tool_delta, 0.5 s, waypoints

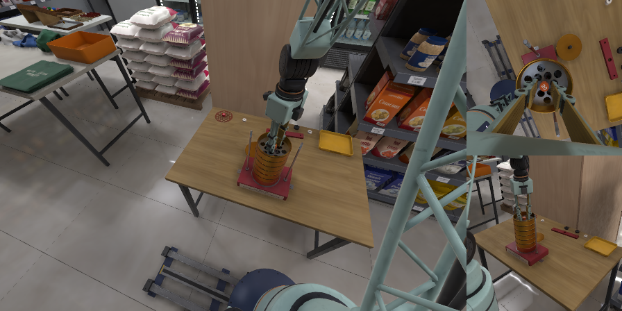R 177 557 499, 0 100 0, 71 0 70, 39. Base. Camera 854, 0 79 62, 100 0 0

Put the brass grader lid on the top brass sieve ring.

R502501473500500500499 B500500500
